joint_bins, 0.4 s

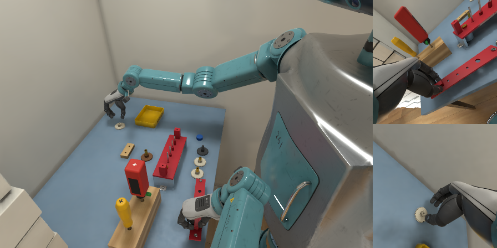R joints 51 31 -13 51 27 -57 7, 641 -476 66, 0 0 -100, 96 -29 0, 32, tips 15 23 124, 24 70 125, 6 70 125. L joints 70 18 -108 128 19 -99 107, 326 23 63, 0 0 -100, -99 11 0, 7, tips 15 -36 124, 24 -58 126, 6 -59 125. Torso joints 314. Base. Camera 364 315 657, -3 -77 -63, -100 4 0

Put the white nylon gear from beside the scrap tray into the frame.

129 123 127 108 128 146 122 85 128 128 128 128 128 128 128 128 128 128 128 128 128 128 128 128 0 128 128 128 128 128 128 128 128 128 128 128 128 128
